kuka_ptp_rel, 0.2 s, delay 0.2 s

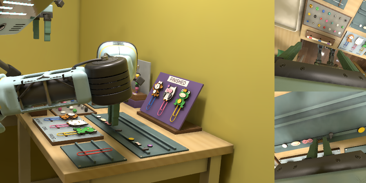R joints 143 42 -95 104 -78 92 -112, 523 -197 24, 1 0 -100, -10 -99 -1, 16. L joints 168 38 -84 96 128 -115 68, 426 193 264, 0 0 -100, 0 -100 0, 110. Torso joints 237. Base. Camera -38 -1115 346, 57 80 -20, 82 -57 5

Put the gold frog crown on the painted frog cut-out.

R: PTP_REL {A1 0.65, A2 3.22, A3 1.04, A4 7.11, A5 0.98, A6 0.26, A7 4.08}
R: GRIP(12.2)
L: PTP_REL {A1 -0.09, A2 0.03, A3 -0.03, A4 -0.03, A5 -0.07, A6 0.02, A7 -0.08}
